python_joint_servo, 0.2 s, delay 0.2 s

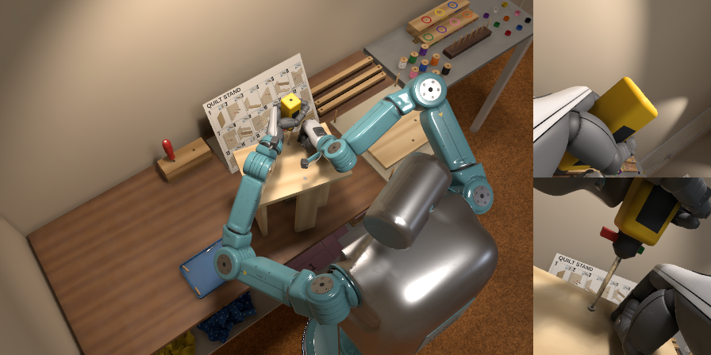R joints 127 12 -105 115 -119 93 -49, 489 -13 1187, 42 11 -90, 85 -40 34, 0, tips 21 44 81, 17 50 125, 6 43 75. L joints 64 25 -34 110 68 -43 93, 493 -23 1338, -15 -99 5, -99 15 0, 0, tips 18 -38 119, 21 -51 121, 6 -43 119. Torso joints 346. Base. Camera -158 535 2397, 43 -28 -86, -57 -82 -2
right.servo_j([2.222, 0.207, -1.827, 2.001, -2.085, 1.615, -0.854])
right.gripper.move(0.000)
right.move_thumb(0.021, 0.044, 0.081)
right.move_index(0.017, 0.050, 0.125)
right.move_middle(0.006, 0.043, 0.075)
left.servo_j([1.120, 0.429, -0.596, 1.928, 1.186, -0.751, 1.627])
left.gripper.move(0.000)
left.move_thumb(0.018, -0.038, 0.119)
left.move_index(0.021, -0.051, 0.121)
left.move_middle(0.006, -0.043, 0.119)
torso.move(0.346)
base.move(0.000, 0.000, 0.000)

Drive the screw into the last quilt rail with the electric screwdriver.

right.servo_j([2.198, 0.206, -1.847, 1.985, -2.091, 1.593, -0.862])
right.move_index(0.016, 0.054, 0.126)
left.servo_j([1.087, 0.425, -0.604, 1.890, 1.265, -0.721, 1.557])
left.move_thumb(0.019, -0.057, 0.111)
left.move_index(0.019, -0.032, 0.112)
left.move_middle(0.005, -0.042, 0.118)
torso.move(0.345)
